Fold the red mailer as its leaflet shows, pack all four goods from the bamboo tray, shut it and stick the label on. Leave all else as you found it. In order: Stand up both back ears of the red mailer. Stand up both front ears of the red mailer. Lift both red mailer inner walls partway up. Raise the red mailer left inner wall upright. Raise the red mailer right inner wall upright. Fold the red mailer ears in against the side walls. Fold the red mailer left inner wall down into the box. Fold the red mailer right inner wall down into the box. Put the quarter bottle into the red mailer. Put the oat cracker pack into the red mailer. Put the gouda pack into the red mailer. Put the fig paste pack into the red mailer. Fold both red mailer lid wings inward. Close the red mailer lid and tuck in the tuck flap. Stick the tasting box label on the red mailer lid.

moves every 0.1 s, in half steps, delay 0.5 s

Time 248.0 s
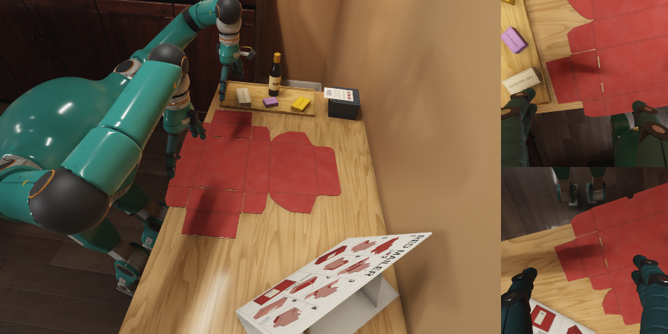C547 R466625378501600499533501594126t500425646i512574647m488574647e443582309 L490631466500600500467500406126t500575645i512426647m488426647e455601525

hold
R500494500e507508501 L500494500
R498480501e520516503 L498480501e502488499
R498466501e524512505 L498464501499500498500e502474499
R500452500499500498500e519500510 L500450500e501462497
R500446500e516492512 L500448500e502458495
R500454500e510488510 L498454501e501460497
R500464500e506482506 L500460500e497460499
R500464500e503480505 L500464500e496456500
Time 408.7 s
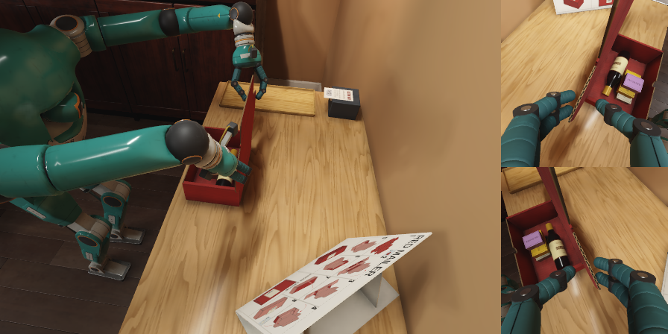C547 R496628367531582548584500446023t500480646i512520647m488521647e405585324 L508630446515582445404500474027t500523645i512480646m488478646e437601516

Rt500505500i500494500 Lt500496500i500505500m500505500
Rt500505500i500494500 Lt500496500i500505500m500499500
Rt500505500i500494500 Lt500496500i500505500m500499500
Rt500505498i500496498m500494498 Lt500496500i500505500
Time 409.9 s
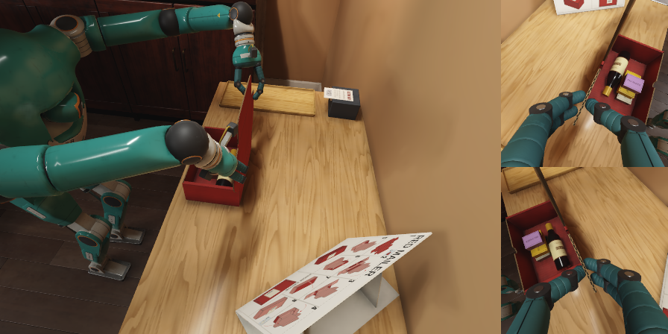C547 R496628367531582548584500446000t500494645i512506646m488514646e405585324 L508629446515582445404500473003t500509646i512493647m488484647e437601516

R499496498 Li500518491
hold
hold
R494496501500516500500 L493500499500486500500
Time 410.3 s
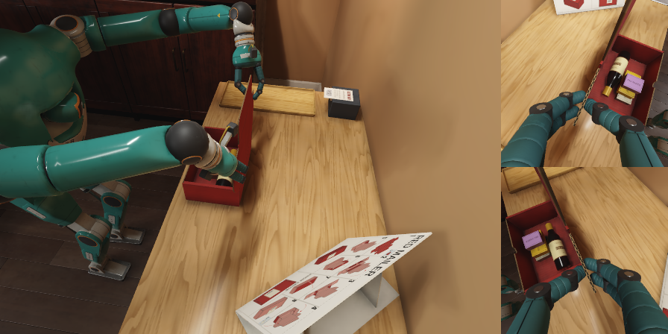C547 R496628367531582548584500446000t500495645i512506646m488514646e405585324 L508629446515582445404500473000t500507645i512495647m488487646e437601516

R487496505500532500500 L485500497500470500500
R481496511500536500500 L479500496500462500500e483492539
R483496514500538500500 L478500494498462501500e484488534
R486498517500538500500 L479500491498464501500
R486498519500538500500 L481502486500464500500
R487496521500536500500 L481500483500462500500
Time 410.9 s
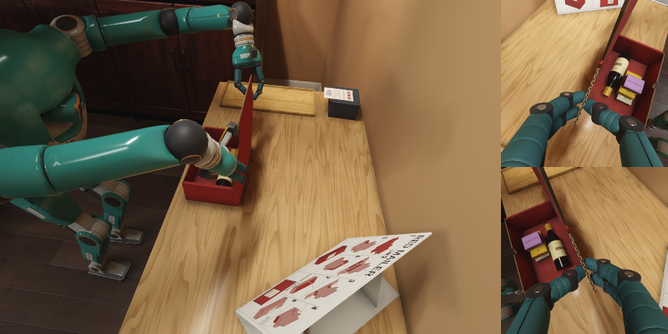C547 R496628367533582547582500442000t500494645i512506646m488514646e404584323 L507629446517582446405500470000t500506644i512495646m488487646e437601517

R489496525500538500500 L481500478498462501500
R492496527501536497500e499462519 L483500477498464501500
R493496529501536497500 L485500476500464500500i500520490
R495496528500536500500 L486500476500464500500
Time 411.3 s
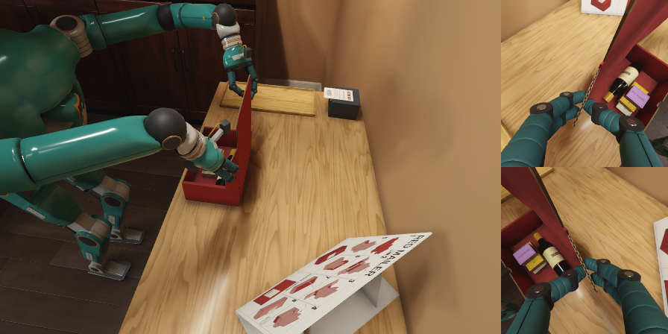C547 R493628368544582536563500422000t500495644i512506646m488514646e398579318 L504629446532582452417500445000t500506644i512495647m488487646e433599525

R496498530500538500500t500517491i500481491 L487502473500464500500i500522489m500510496
R497498531498536497500 L486504471499464498500
R493500533499536494500 L482506471497466495500
R487506530501532490500t500517490i500479490m500489496 L477510474493470492500
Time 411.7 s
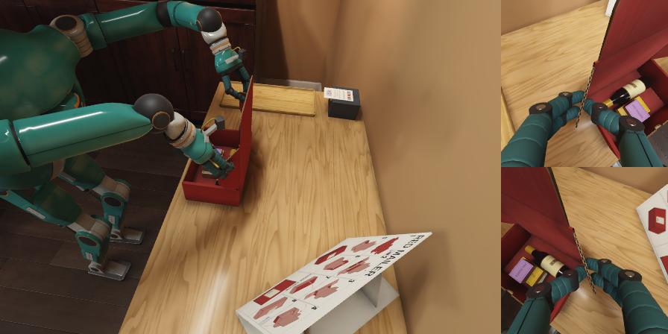C547 R490628371553582522539500408000t500496644i512508647m488513646e396572320 L501629443544582463436500423000t500506644i512494647m488488645e433596525

R481510527504526486500 L472516479492476490500i500524488m500507498
R473516522509514483500 L467522486488486491500
R470520517512502484500 L464528493485498490500i500523489
R467526511513494486500i500477489m500491496e483514469 L462534498483508491500
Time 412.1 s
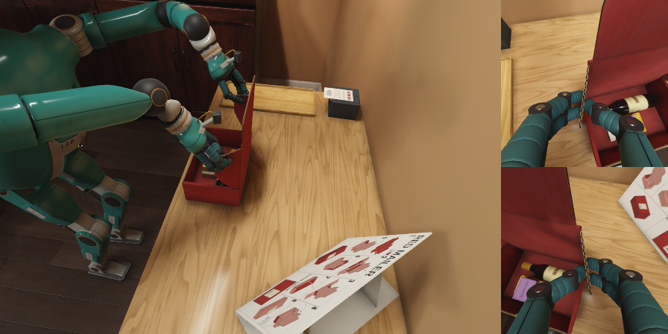C547 R489628376557582507512500401000t500495645i512509647m488511645e399566326 L498629439553581477460500408000t500506644i512492647m488490644e435595520

R466532510513490486500i500479490e481518465 L462538498484512493500
R468536509511488487500i500481491 L465544499487512493500
R470540508509486491500 L468546500490514494500
R474544507507486492500 L473550501491514496500
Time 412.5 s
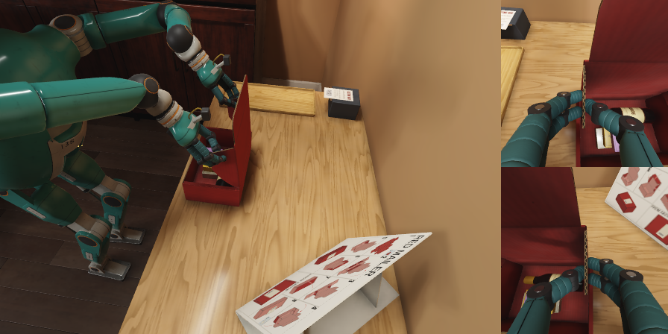C547 R485630380565576497492504400000t500495645i512510647m488510645e399564329 L493631437563575483478496403000t500506644i512492647m488491645e436596518

R478544505504490491500 L478552501494512497500
R481548506502492492500i500478491 L481554499495510496500e486526519
R482544505501494493500 L483550498496506493500e489526513
R486544503502494495500i500481492m500492496 L486550499497504495500
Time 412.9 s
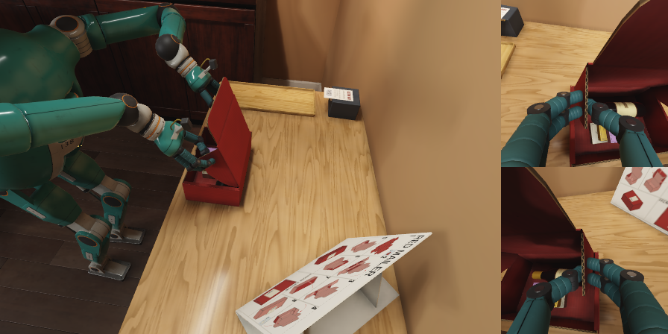C547 R478635381574567507497513401000t500495645i512509646m488510645e395568321 L486636438569567472473487405000t500506644i512492647m488491645e432602528

R490540503500496496500 L492544498499504498500
R497524504 L496530497
R502512503i500479491
Ri500480492
